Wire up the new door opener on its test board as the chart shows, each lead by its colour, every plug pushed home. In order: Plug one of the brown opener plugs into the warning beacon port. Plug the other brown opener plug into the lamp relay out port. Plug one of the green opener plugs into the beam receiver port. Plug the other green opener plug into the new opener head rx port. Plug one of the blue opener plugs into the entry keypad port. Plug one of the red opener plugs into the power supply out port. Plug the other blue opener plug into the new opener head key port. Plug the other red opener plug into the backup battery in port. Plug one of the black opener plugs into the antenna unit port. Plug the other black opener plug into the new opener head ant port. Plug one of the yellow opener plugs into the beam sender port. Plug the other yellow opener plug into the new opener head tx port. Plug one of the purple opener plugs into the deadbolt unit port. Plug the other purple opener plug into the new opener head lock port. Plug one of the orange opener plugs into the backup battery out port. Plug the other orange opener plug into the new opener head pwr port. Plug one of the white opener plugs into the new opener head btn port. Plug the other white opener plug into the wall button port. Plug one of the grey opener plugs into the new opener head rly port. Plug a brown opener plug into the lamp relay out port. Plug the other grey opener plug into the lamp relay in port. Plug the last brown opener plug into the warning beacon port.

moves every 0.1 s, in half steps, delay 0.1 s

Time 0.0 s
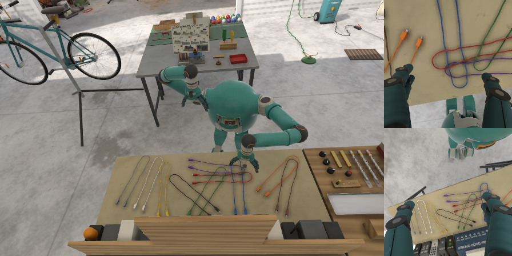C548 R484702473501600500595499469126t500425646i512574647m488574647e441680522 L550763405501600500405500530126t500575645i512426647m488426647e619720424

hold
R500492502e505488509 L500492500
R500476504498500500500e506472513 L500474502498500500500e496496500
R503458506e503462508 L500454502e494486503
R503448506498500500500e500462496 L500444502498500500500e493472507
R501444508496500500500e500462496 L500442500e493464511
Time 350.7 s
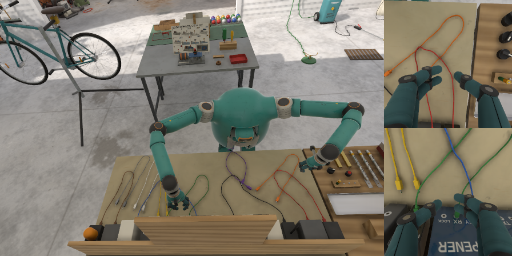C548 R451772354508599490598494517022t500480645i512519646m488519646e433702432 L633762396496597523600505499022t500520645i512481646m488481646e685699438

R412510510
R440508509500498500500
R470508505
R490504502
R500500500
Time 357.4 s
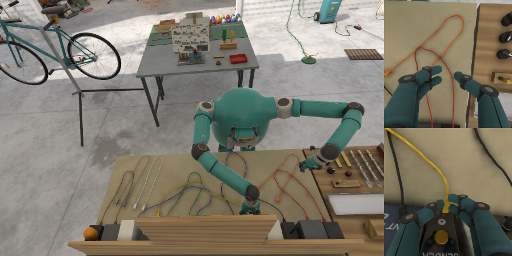C548 R548783344506600494597495523006t500485644i512508645m488507647e490710397 L633762396496597522600505499022t500520645i512481646m488481646e685699438

hold
hold
hold
R498498498
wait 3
R504500512500478500500
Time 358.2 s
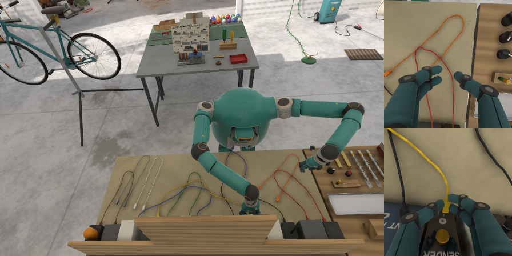C548 R548783344506600493597495523006t500485644i512508645m488507647e489710397 L633762396496597523600505499022t500520645i512481646m488481646e685699438

R509498526498456500500
R509498532498444498500e482494502
R511498534498438498500
R511498536498434500500
R511500536500434500500
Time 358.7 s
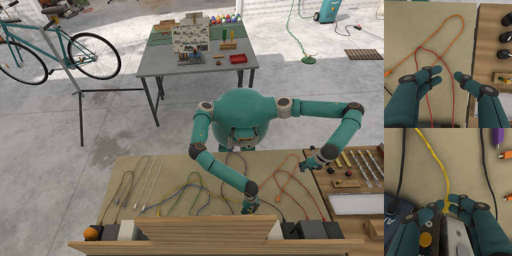C548 R550782351510599496577495564006t500485644i512508645m488507647e485710398 L633762396496597523600505499022t500520645i512481646m488481646e685699438

R509506534500440498500
R509514530500444498500e492506500
R506528522500460498500
R504538512500478500500
R502540504500492500500
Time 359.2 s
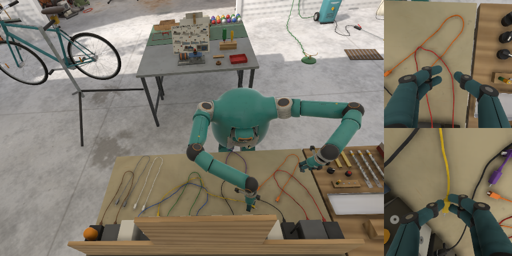C548 R552787359512599501538495592006t500485644i512508645m488507647e483713397 L633762396496597523600505499022t500520645i512481646m488481646e685699438

R500538502m500483492
R498522500t500511495i500494497m500491495
R500506500t500497499i500509500m500508499
Rt500487501i500519501m500518500
Rt500485502i500519501m500520500
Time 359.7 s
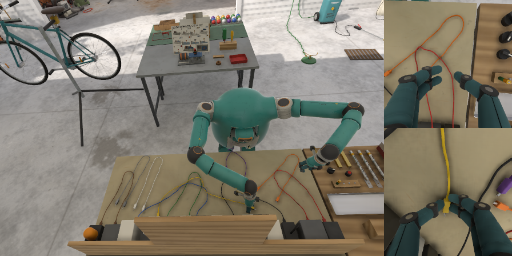C548 R553793360512599501536495593011t500484644i512512645m488511646e484716397 L633762396496597522600505499022t500520645i512481646m488481646e685699438

Rm500516500
Rt500495500i500506500m500507499
Rt500499500m500502500
hold
hold
R500476500
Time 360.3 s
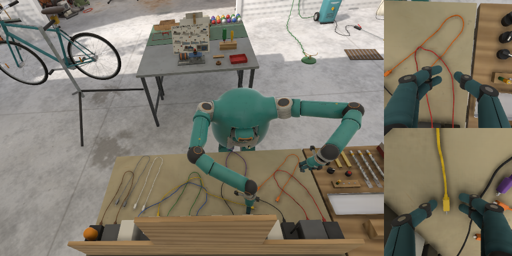C548 R553793360512599501536495593041t500471646i512528646m488528647e484716397 L633762396496597523600505499022t500520645i512481646m488481646e685699438

R500452500t500505500i500496500m500496500
R500442500i500495500m500495500
R498450500500498500500t500505500m500495500e498468504
R500468500t500505500i500495500m500495500
Rt500504500i500495500m500495500
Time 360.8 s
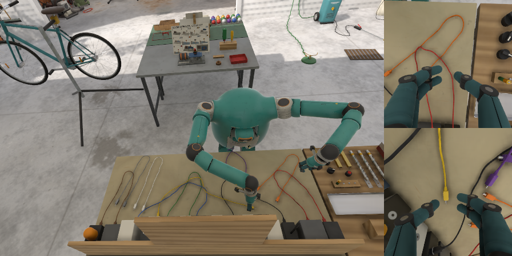C548 R553781359512599501535495593031t500476646i512524646m488524647e483709398 L633762396496597522600505499022t500520645i512481646m488481646e685699438

Rt500501500i500499500m500499500
Rt500506498i500496499m500496499
Rt500501500i500498500m500498500
Rt500505498i500496499m500496499
Rt500508497i500494498m500493498
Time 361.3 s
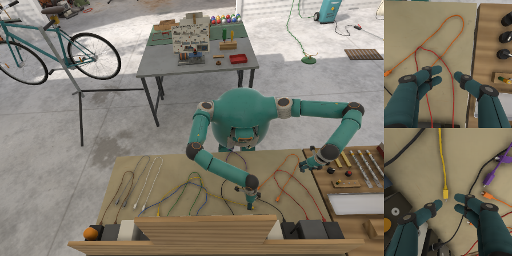C548 R553781360512599501535495593021t500481645i512519646m488519646e483709398 L633762396496597523600505499022t500520645i512481646m488481646e685699438

Rt500499501i500500501m500500501
Rt500496502m500502501
hold
R500502500
R498518498500504500500m500501500
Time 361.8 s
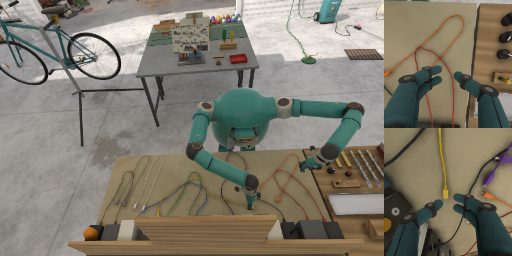C548 R553781360512599501535495593021t500481645i512519647m488518647e483709398 L633762396496597523600505499022t500520645i512481646m488481646e685699438

R494538496500506502500
R494544498500504502500
R496542500
R498538500500502500500
R500532500
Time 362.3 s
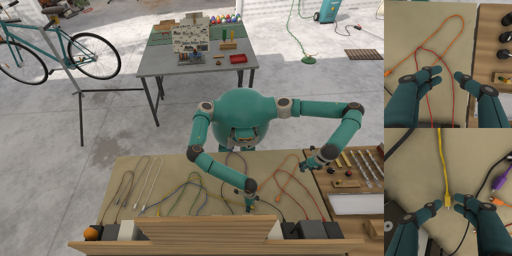C548 R551790359511599501538495592021t500480646i512519647m488519647e483715397 L633762396496597523600505499022t500520645i512481646m488481646e685699438

R500518498
R500506498
hold
Rt500503501i500495500m500496500
Rt500504501i500494500m500495500
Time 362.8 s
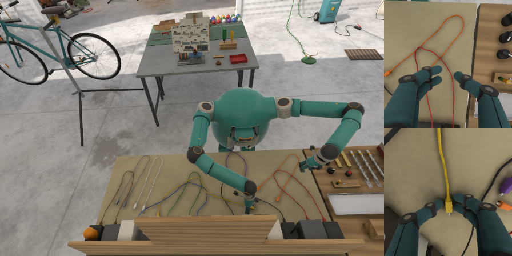C548 R551793359511599500539495592020t500482645i512518647m488518647e483717397 L633762396496597522600505499022t500520645i512481646m488481646e685699438

Rt500504500m500495500
Rt500506500i500494500m500495500
Rt500506500i500494500m500495500
Ri500494500m500495500
Rt500500499i500497500m500500499
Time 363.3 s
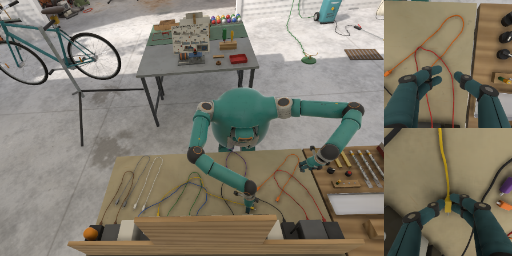C548 R551793359511599500539496592009t500486646i512511648m488513647e483716397 L633762396496597523600505499022t500520645i512481646m488481646e685699438

Rt500506497i500496498m500496498
Rt500511495i500493496m500492497
Rt500515494i500491496m500489496
Ri500490496
hold
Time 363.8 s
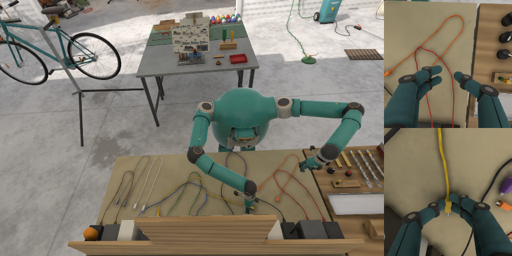C548 R552793359511599500539495592006t500488645i512510647m488512647e484717397 L633762396496597523600505499022t500520645i512481646m488481646e685699438

hold
R500482502t500518491i500486494m500485494
R498458502500504500500t500520490i500484493m500484493e496470502
R498442496500518500500t500521490m500483493e496458504
R496444494502536500500
R494462490502552500500
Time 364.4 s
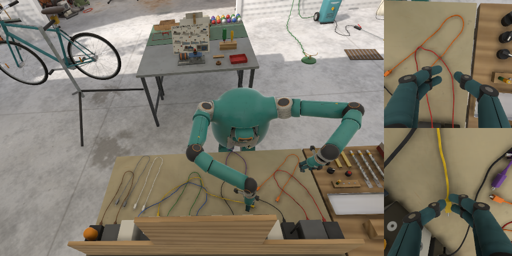C548 R551784358511599499548495588005t500489645i512509647m488512647e482710398 L633762396496597522600505499022t500520645i512481646m488481646e685699438

R492480488502562500500i500484492
R492490488502564502500
R494492488500564502500e506482502
R494492488500566500500e506480502
R494494484502566500500e508484502
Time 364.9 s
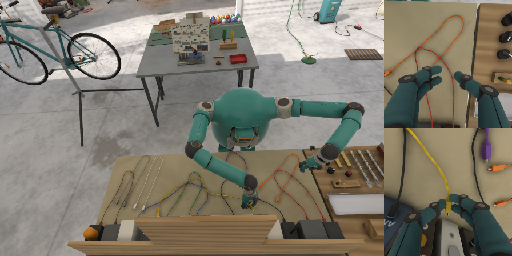C548 R549779355508599494589495546005t500489645i512509646m488513647e483705399 L633762396496597522600505499022t500520645i512481646m488481646e685699438

R491504472502560500500
R493510460500552500500
R495518456500534500500
R499522460500514500500
R499514476
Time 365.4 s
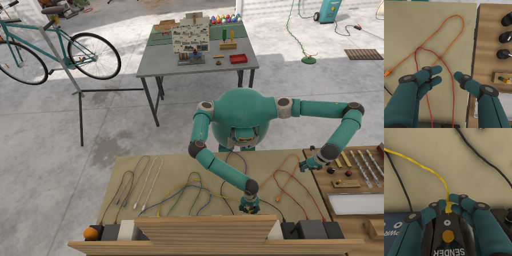C548 R547782346505600492600495502005t500489645i512509646m488513647e488708397 L633762396496597523600505499022t500520645i512481646m488481646e685699438

hold
hold
hold
hold
R500498496
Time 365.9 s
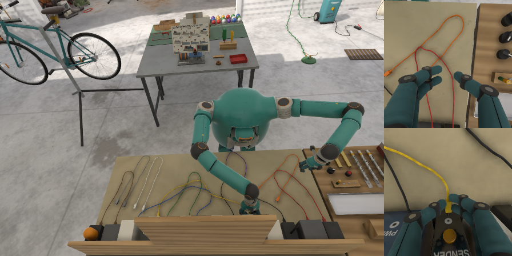C548 R547783344505600492600495502005t500489645i512509646m488513647e489709397 L633762396496597522600505499022t500520645i512481646m488481646e685699438

R500496490500498500500
R500498488
R500500486
R500502488
R500502490
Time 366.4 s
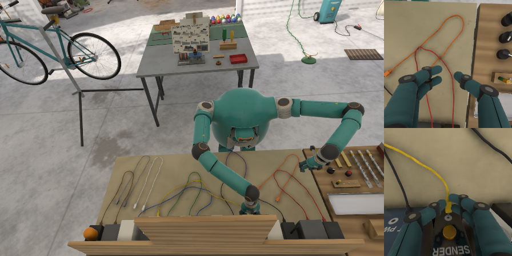C548 R547782341505600492600495503005t500489645i512509646m488513647e491710397 L633762396496597523600505499022t500520645i512481646m488481646e685699438

R500502490
R500500486
R500500478
R499500470
R499500474
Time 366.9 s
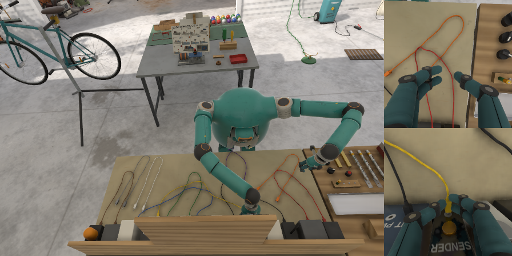C548 R547782338505600492600495503005t500489645i512509646m488512647e495712396 L633762396496597522600505499022t500520645i512481646m488481646e685699438

hold
hold
R498500488
hold
hold
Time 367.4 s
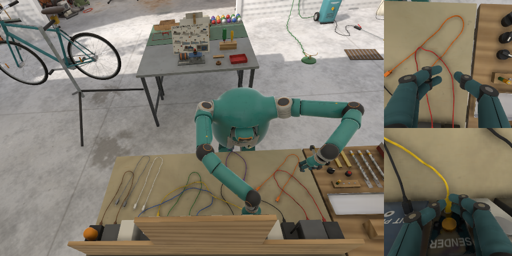C548 R547782337505600493600495503005t500489645i512509646m488512647e495712396 L633762396496597522600505499022t500520645i512481646m488481646e685699438

R500500496
R500500504
R500502504t500514493i500490495m500489495
Rt500501498i500501499m500499498
Rt500492500i500509500m500506499
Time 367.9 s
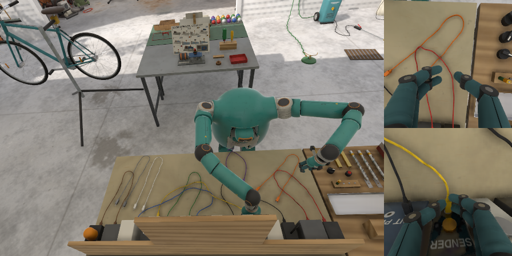C548 R547782337505599491600495503007t500488645i512510646m488513647e494712396 L633762396496597523600505499022t500520645i512481646m488481646e685699438

Rt500491501i500510501m500507500
Rt500491501i500509501
Rt500496500i500504500
Rt500499500i500501500m500501500
Rt500501500
hold
